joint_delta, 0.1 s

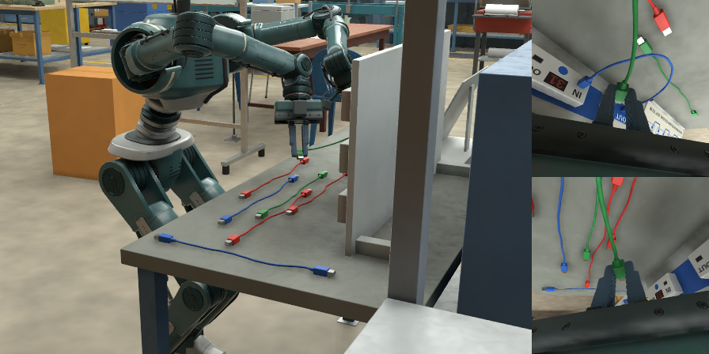R joints 111 32 -117 107 -99 89 -48, 480 -203 134, 24 -40 -88, 86 51 0, 15. L joints 105 14 -112 85 -102 81 -70, 559 83 132, 38 28 -88, -60 80 -1, 15. Torso joints 310. Base. Camera 1134 -1652 555, -44 85 -29, 89 46 0

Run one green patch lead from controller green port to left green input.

R507460526485502490431485 L522554505539495477423485 B500500500
